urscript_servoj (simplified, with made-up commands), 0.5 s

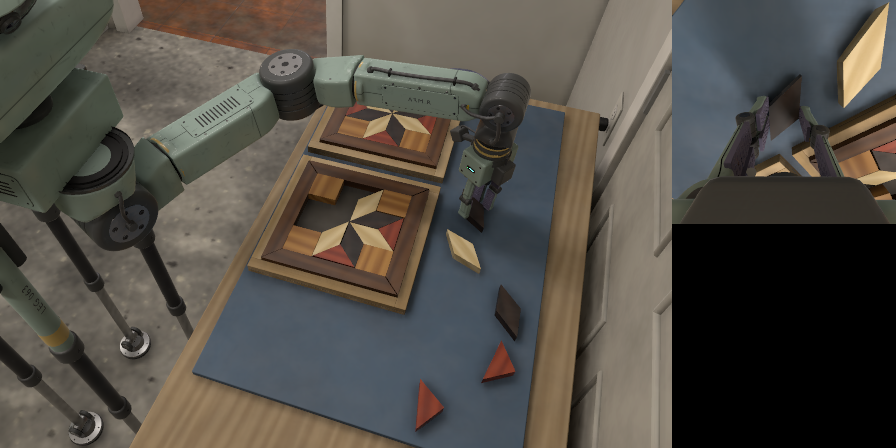R joints -64 96 85 68 -94 -98 31, 771 312 44, 0 0 -100, -58 -82 0, 38. Torso joints 610. Base. Camera 735 -426 878, -19 58 -79, 95 31 0
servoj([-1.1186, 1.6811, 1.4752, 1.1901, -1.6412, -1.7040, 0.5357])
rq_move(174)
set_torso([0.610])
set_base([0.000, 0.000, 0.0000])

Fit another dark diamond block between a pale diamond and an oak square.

servoj([-1.1146, 1.7255, 1.4725, 1.1730, -1.6793, -1.7241, 0.5429])
rq_move(182)
set_torso([0.609])
